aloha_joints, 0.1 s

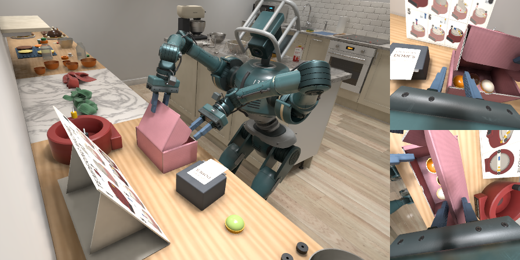R joints 124 9 -110 68 -65 83 -36, 550 -27 1058, 24 1 -97, 97 1 24, 32. L joints 134 31 -127 133 -135 70 115, 484 114 1006, 87 -2 -49, -2 -100 1, 40. Torso joints 298. Base. Camera 950 776 1476, -51 -71 -49, -83 56 4
[2.338, 0.544, -2.213, 2.328, -2.351, 1.214, 2.011, 0.36, 2.166, 0.160, -1.913, 1.189, -1.133, 1.449, -0.634, 0.29, 0.298, 0.000, 0.000, 0.000]

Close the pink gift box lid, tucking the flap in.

[2.398, 0.551, -2.201, 2.383, -2.292, 1.238, 2.020, 0.36, 2.165, 0.159, -1.914, 1.187, -1.134, 1.448, -0.633, 0.28, 0.298, 0.000, 0.000, 0.000]
